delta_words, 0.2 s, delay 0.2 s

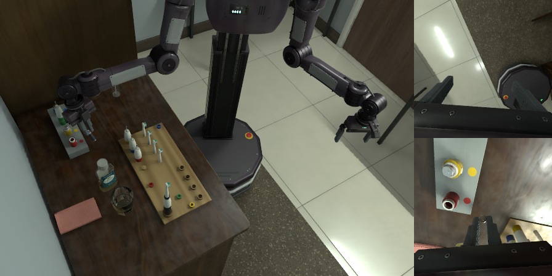R -382 1164 870, 19 97 -15, 63 0 78, 13. L 661 1149 870, 0 100 0, -100 0 -4, 110. Base. Camera 1256, 6 80 59, 100 -7 0

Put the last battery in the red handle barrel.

R left 25 up 24 near 13 tipaway 12 ccw 15 tipleft 21 close 13 L right 0 tipaway 0 B500500500
